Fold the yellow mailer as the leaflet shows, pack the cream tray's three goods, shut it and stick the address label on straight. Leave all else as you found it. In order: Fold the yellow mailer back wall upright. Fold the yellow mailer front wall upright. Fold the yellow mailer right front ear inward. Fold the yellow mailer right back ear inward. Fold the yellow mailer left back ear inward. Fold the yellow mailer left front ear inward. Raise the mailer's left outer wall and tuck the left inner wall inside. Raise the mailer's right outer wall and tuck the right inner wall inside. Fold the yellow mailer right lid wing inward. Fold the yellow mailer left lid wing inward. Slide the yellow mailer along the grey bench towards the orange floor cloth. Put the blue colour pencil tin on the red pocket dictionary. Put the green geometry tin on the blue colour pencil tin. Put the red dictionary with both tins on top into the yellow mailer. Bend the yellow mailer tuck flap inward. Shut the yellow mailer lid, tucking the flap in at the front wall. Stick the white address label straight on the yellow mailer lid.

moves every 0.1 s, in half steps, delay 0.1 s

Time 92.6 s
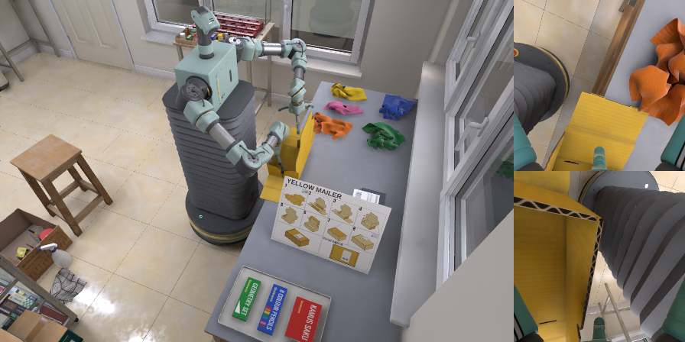C548 R505812553475596511427473563142t500391627i596555629m405555629e486746485 L546802629509595532582475551142t500609627i594445630m404445629e545724676

L387520549
L403518530
L419514507
L440508475
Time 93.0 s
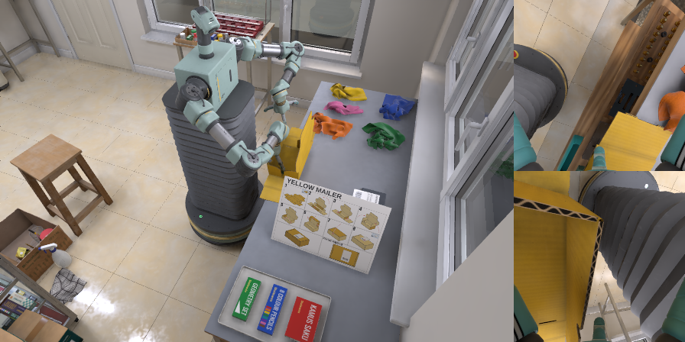C548 R505812553475596511427473562142t500391627i596555629m405555629e486746485 L527805636514593535576467556142t500609627i594445630m404445629e543728677

L467502456
L498496454
L527492463
L560486468501508504500
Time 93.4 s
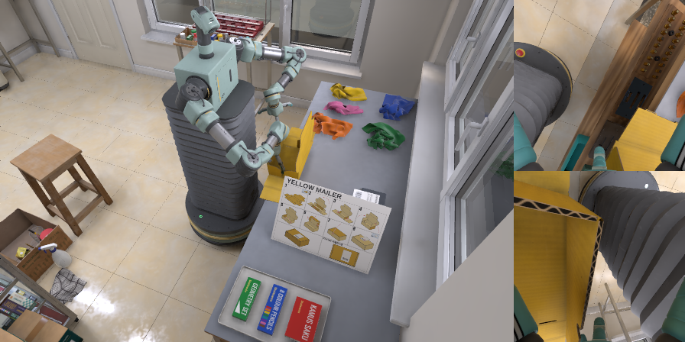C548 R505812553475596511427473562142t500391627i596555629m405555629e486746485 L520806632514593535576467556142t500609627i594445630m404445629e546731669

L587480468502516509500
L600478456504524511500e509476496
L594478443504528511500
L579484427504530511500
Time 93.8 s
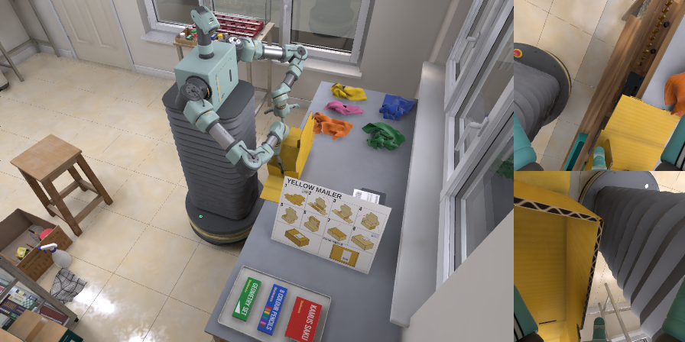C548 R505812553475596511427474562142t500391627i596555629m405555629e486746485 L531804627513593535581470550142t500609627i594445630m405444629e547727668

L564488416502530511500m499501499
L543502407497532514500
L525516405488536516500
L503534413481538520500
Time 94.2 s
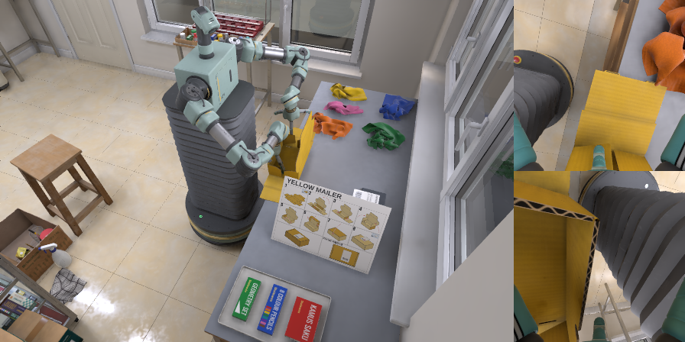C548 R505812553475596511427474562142t500391627i596555629m405555629e486746485 L542802615512593535590475536142t500609627i594445630m406445630e550727660

L486544423475540521500m497499497
L470548442473538519500m497499497
L464546457476534517500
L472532478483522511500m497498497
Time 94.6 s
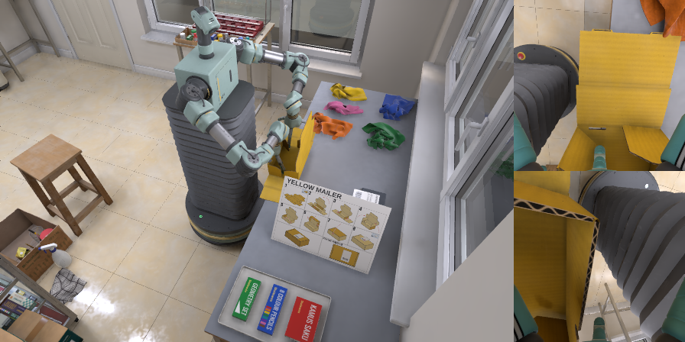C548 R505812553475596511426474562142t500391627i596555629m405555629e486746485 L542808602508597522597488519142t500609627i594445630m406447630e548735656

L486514491m497497496
Lm497497496
Rt500505505 L498500500500500500500m497497496
L498502498500500500500
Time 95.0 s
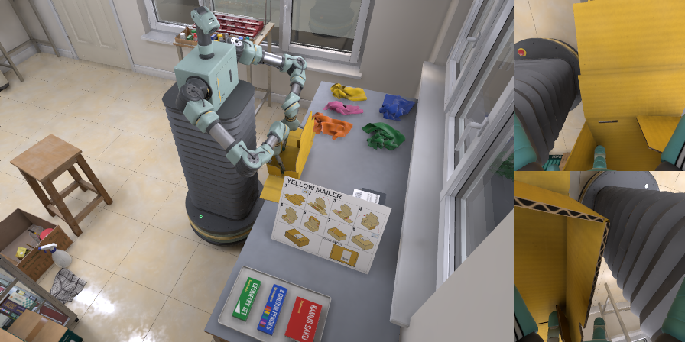C548 R505812553475596511427473562142t500391627i596555629m405555629e486746485 L538812599505599514599493510142t500609627i594445630m405447630e546739658

Lm496496495
L511490505505494497500
Rt500506505 L527476516512484490500e510480490
L537466529519474486500m496496495
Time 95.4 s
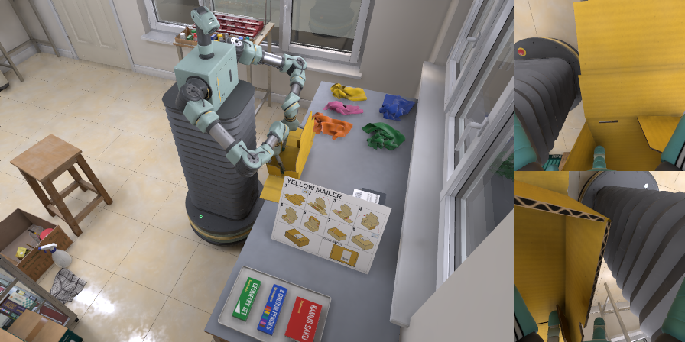C548 R505812553475596511427473562142t500390627i596555629m405555629e486746485 L538812599505599515599493511142t500609627i594445630m405445629e546739658

L537464539522468484500
L526464551522468482500
Rt500506505 L515466561522468482500m497498497
L497470579518466482500m499501500
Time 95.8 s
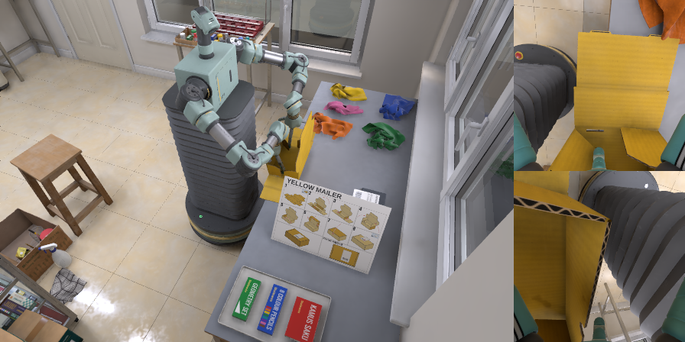C548 R505812553475596511427473562142t500390627i596555629m405555629e486746485 L544807605510596526596484524142t500609627i594445630m404444628e548734657

L480476590512466482500m501501501
Rt500507505 L472494580496472491500m502502502
L473510560479480502500
L475522542467486509500
